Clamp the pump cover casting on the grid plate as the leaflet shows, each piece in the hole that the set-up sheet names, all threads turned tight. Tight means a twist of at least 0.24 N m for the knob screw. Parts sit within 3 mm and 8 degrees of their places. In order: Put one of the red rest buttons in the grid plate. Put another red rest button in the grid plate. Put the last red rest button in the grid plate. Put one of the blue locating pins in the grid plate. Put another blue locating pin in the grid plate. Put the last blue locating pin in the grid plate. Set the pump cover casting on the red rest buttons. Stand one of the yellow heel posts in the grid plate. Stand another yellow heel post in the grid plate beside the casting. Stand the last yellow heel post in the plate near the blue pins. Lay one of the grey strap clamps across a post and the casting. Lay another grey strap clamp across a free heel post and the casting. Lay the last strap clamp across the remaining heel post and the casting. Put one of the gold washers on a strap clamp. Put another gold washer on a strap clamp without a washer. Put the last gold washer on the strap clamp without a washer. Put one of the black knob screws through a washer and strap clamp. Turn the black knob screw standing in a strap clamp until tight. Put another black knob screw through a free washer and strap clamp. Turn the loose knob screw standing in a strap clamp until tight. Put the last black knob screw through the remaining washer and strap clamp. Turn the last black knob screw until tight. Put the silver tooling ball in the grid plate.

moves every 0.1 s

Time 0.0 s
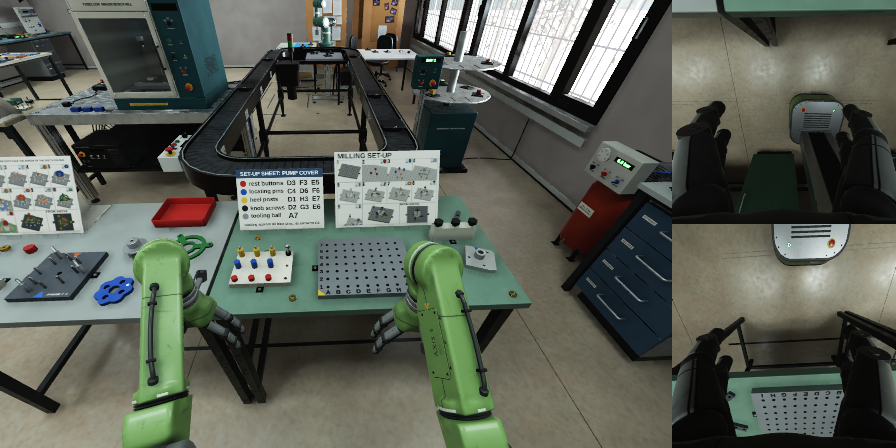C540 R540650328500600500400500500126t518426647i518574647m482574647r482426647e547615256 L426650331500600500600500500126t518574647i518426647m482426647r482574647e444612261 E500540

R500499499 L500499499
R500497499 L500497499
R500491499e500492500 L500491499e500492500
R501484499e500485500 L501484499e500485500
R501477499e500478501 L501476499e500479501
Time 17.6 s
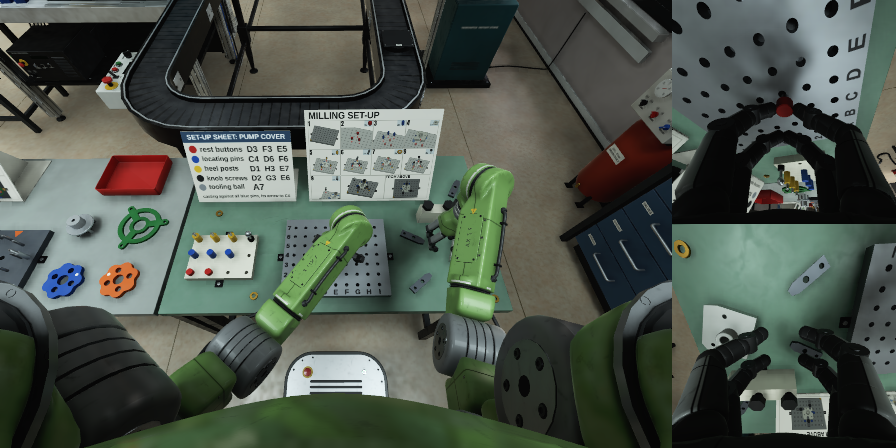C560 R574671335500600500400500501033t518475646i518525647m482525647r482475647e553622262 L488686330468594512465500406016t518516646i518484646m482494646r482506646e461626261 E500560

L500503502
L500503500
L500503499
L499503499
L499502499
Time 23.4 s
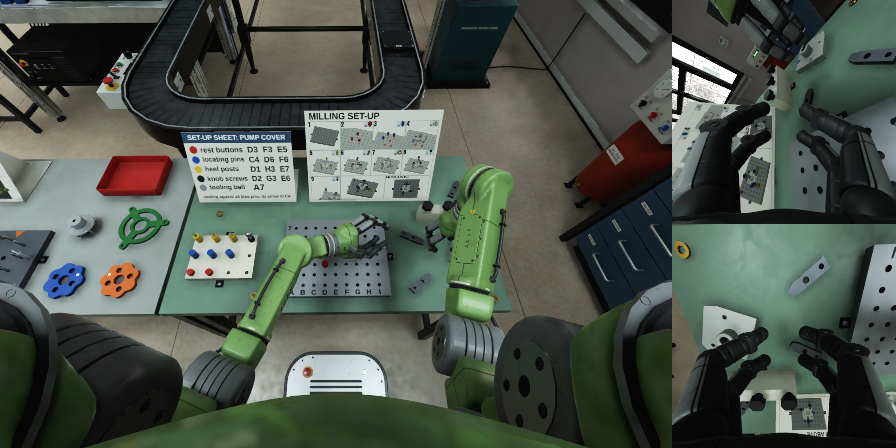C560 R574672335500600500400500501033t518475646i518525647m482525647r482475647e553623262 L531670342587533537495579439031t518524646i518476647m482476646r482524647e450630249 E500560

L455482547511466485500e495501485
L441493546506462489500e496501487
L429504542501460493500e497500489
Re500500500 L422514536495459497500e498499493
L417521529490459499500
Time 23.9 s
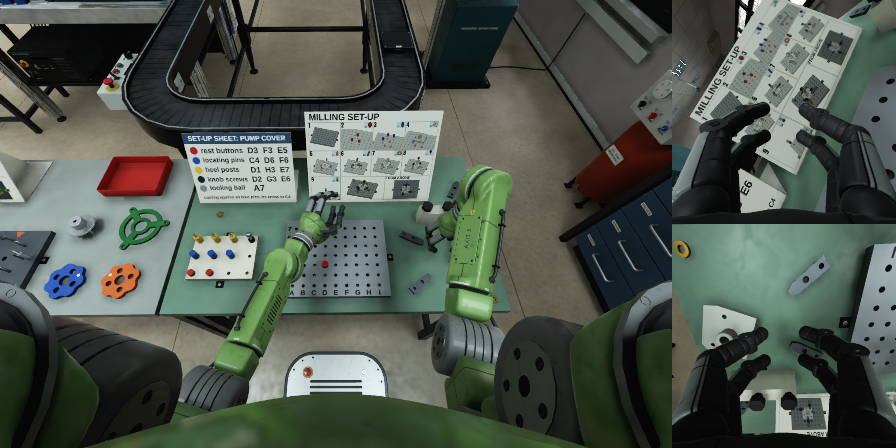C560 R574673335500600500400500501033t518475646i518525647m482525647r482475647e553624262 L494670369542519589546580461031t518524646i518476647m482476646r482523646e449630244 E500560

L415522523487460499500
Re500501500 L415518518485461498500e502496507
L414514511485460497500
L415511503485461497500
L415506496486460497500
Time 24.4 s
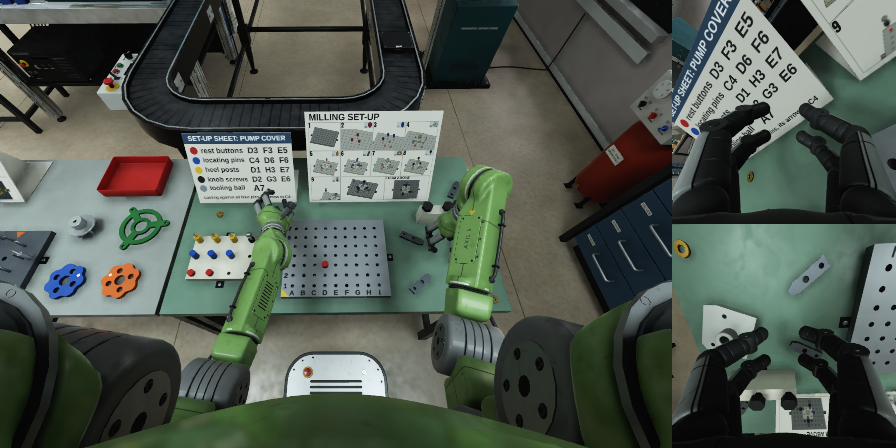C560 R574673335500600500400500501033t518475646i518525647m482525647r482475647e553624262 L447680376479543588570569482031t518524646i518476647m482476646r482523646e450628247 E500560

L417504487485461497500
L422504478485462497500
L428505469483464496500
L437506461482466495500e497495520
L447506456481468493500e495497519
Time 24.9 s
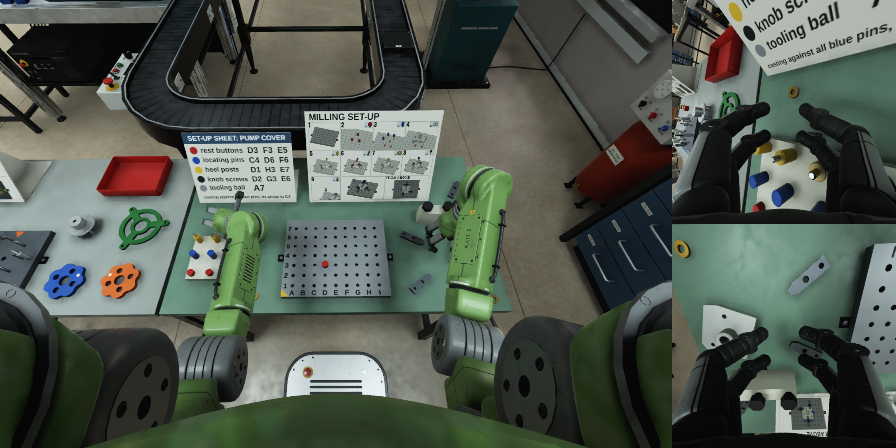C560 R574672335500600500400500501033t518475646i518525647m482525647r482475647e553624262 L408684360440567544577562510031t518524646i518476647m482476646r482523646e449624256 E500560

L458506454481471491500
L468508451480473488500
L476514443479476486500e491494513
L484521430478479483500r500483498e491498506
L488508439482483484500r500473497e490497508
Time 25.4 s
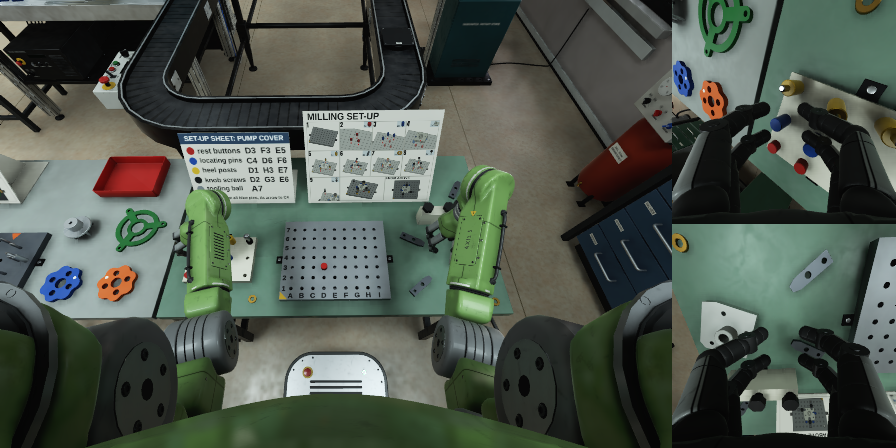C560 R574672333500600500400500500033t518475646i518525647m482525647r482475647e552624258 L394684337451587499582547531031t519523646i518476647m482476646r482536648e445620261 E500560

L498501453485483483500r500490499e489494514
R500498496 L500498496500500500500t500503500i500498500m500498500r500481496e499499505 B500500500
L497485524509507509500r500497499e501499506
L502492515r500503500e499499508
Lr500505501
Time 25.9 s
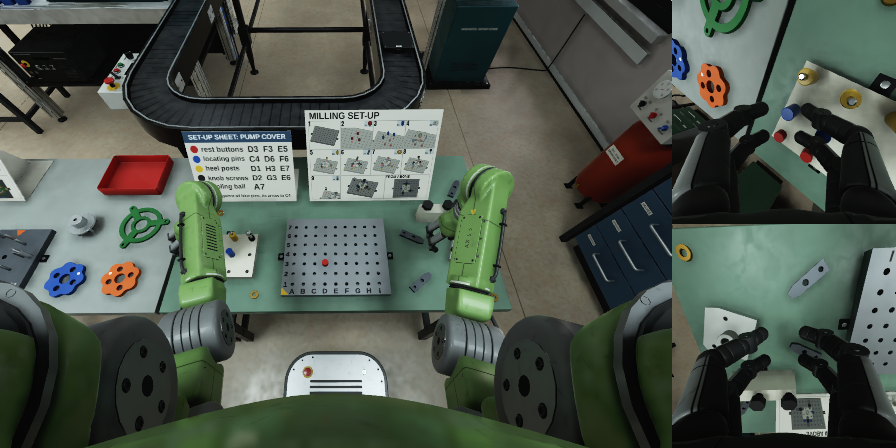C560 R574671336500600500400500501033t518475646i518525647m482525647r482475647e553624264 L394682339454589495582545536035t519526646i518475647m482475646r482522646e443619269 E500560

hold
Lt500499500i500502500m500501500r500500501
L498490497i500504499m500503500r500497500
L500478495500499499500t500494499i500510498m500509498r500491498
L506477489497495491500t500498500i500501500m500501500r500499500
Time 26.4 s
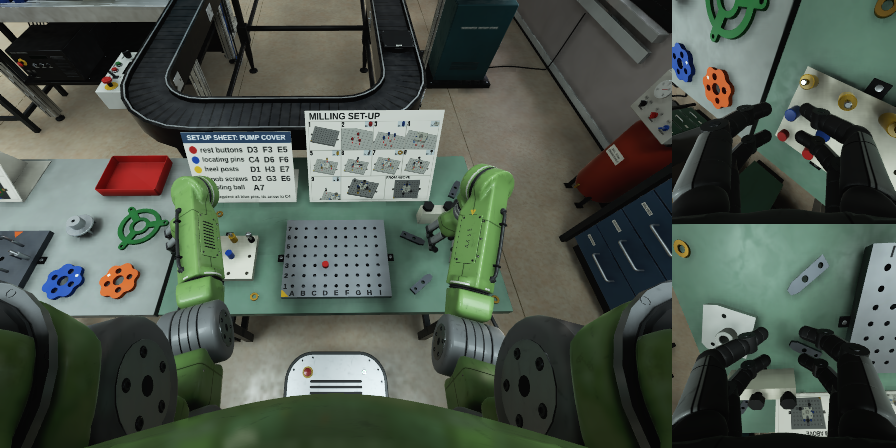C560 R575671335500600500400500501033t518475646i518525647m482525647r482475647e554624262 L395677338456589494583544536027t519523646i518480646m482479646r482520646e444617267 E500560

L514485481492489480500t500496499i500505498m500506498r500494498
L519503475490483470500t500501501i500496501m500497501r500504501
L521522471490479464500m500497501
L518527472492479467500
L514521478495482474500
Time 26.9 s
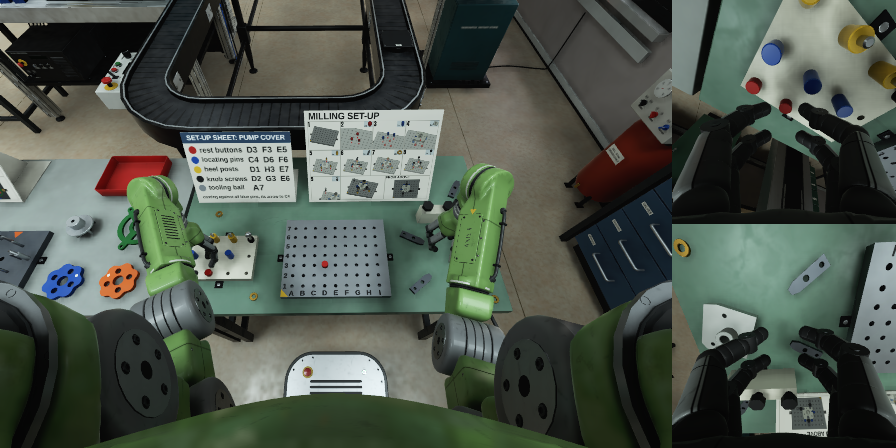C560 R575671335500600500400500501033t518475646i518525647m482525647r482475647e554624262 L405683324512596474581506559030t519523647i518477647m482477646r482523646e436612272 E500560

L509511486498489485500
L504503493
L502500497500499499500
hold
hold
